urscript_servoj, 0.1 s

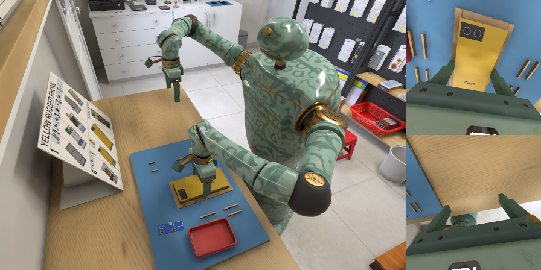R joints 140 51 -105 114 -103 113 -157, 467 -228 149, 0 0 -100, 0 -100 0, 110. L joints 116 42 -97 111 130 -106 102, 497 171 37, 1 0 -100, 0 -100 0, 81. Torso joints 189. Base. Camera 686 597 667, -30 -68 -67, -92 38 3
servoj([2.4397, 0.8845, -1.8308, 1.9826, -1.8000, 1.9788, -2.7335]) # right
rq_move(0) # right
servoj([2.0266, 0.7300, -1.6956, 1.9447, 2.2702, -1.8419, 1.7841]) # left
rq_move(67) # left
set_torso([0.189])
set_base([0.000, 0.000, 0.0000])

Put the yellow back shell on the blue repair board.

servoj([2.0305, 0.7292, -1.6997, 1.9411, 2.2726, -1.8395, 1.8022]) # left
rq_move(89) # left
set_base([0.000, 0.000, -0.0001])
